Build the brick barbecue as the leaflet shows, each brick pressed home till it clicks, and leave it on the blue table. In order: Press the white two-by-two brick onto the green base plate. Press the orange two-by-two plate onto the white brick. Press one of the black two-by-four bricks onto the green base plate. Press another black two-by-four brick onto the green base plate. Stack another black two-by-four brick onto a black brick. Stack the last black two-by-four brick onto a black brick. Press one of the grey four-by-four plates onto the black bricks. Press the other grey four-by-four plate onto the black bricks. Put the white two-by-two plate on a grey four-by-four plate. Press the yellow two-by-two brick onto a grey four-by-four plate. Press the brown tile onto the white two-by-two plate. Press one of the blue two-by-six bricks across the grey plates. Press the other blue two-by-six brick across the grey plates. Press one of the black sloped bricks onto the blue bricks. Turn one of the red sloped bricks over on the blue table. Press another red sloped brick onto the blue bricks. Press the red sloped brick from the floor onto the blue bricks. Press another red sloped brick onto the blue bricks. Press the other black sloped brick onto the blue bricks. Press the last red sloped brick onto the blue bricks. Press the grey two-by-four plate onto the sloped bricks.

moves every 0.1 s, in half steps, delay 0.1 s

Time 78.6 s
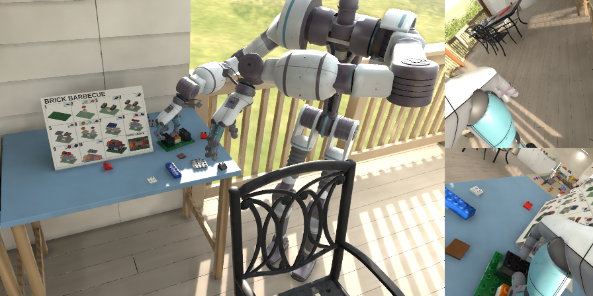C533 R448745637497600498420496440013t524534633i527580636m509555579e538685746 L508667514500600500554500584119t521513652i530370654m506370654e630598494

R500502503
R499506501
R500516500
R500524500
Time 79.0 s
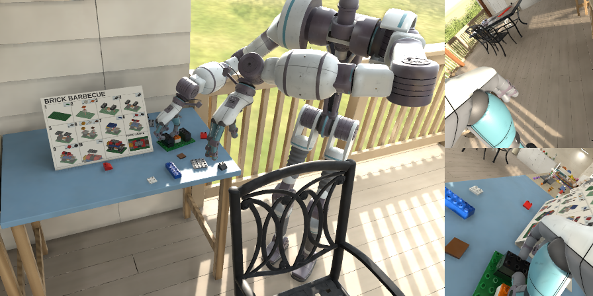C533 R447746637496600498420496440013t525534633i527580636m509555579e538685746 L508666514500600500554500584119t521513652i530370654m506370654e630598495

R500530500
R500534500
R500530500
R500526500
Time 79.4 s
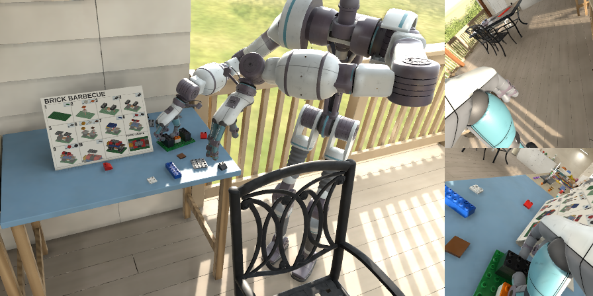C533 R448747637496600498420496440013t524534632i527580635m509555579e538686746 L508666515500600500554500584119t521513652i530370654m506370654e630598495

R500514500
R500502500
R500500500
hold
